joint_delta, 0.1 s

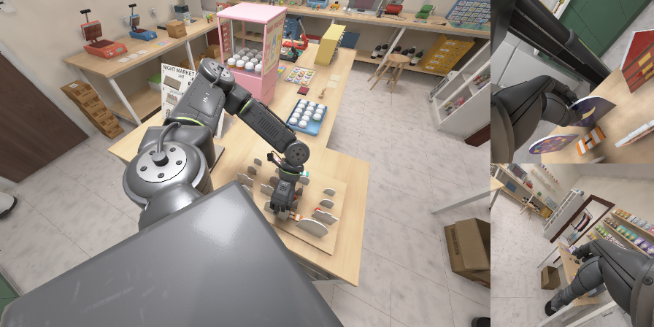R joints 11 103 16 123 78 -58 44, 480 -350 1312, 38 0 -92, 92 0 38, 81, tips 13 -10 103, 18 89 104, 3 90 105, -11 90 102, -24 88 86. L joints 88 59 -120 119 115 -60 -111, 305 183 934, 7 -13 -99, 88 48 0, 11, tips 13 -27 105, 20 -51 105, 5 -51 105, -8 -34 55, -18 -33 50. Torso joints 812. Base. Head 57 54. Camera 93 61 1473, 32 50 -80, 84 -55 0

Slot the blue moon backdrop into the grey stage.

R501499500500500500500500t500500500r500500500 L491496499493495506495491t500495500i500505500m500505500r500500500l500500500 B500500500 E499500
